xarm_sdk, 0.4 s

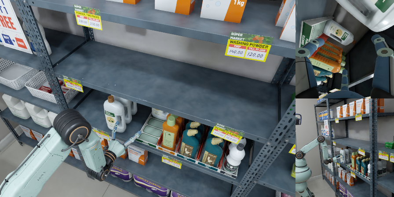R 564 -167 141, 100 -9 1, -1 6 100, 134, tips 0 -65 146, 70 40 147, -69 40 147. Base. Camera -35 -557 1071, 66 30 -69, 42 -91 0
arm.set_servo_cartesian([563.6, -166.9, 141.5, 89.2, 3.1, 84.6])
arm.set_gripper_position(802)
arm.move_thumb(0.0, -64.8, 146.4)
arm.move_index(69.8, 40.0, 147.1)
arm.move_middle(-69.2, 39.9, 147.0)
base.move(0.0, 0.0, 0.0)

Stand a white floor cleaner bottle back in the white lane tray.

arm.set_servo_cartesian([558.6, -123.5, 139.8, 89.3, 20.1, 84.5])
arm.set_gripper_position(803)
arm.move_thumb(0.0, -64.6, 146.5)
arm.move_index(69.8, 39.9, 147.1)
arm.move_middle(-69.5, 40.0, 146.9)
base.move(-0.1, -0.1, 0.0)
